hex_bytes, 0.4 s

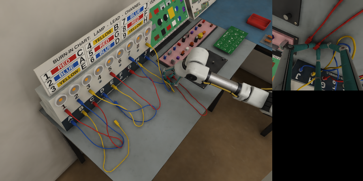R 183 945 750, -31 89 32, -72 0 -70, 11, tips 0 -14 199, 6 8 197, -8 7 199. Base. Camera 957, 1 82 58, 100 -1 0

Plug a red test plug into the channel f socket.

8027FE7EF80353C80EFFF800800800800800800800800800800800800
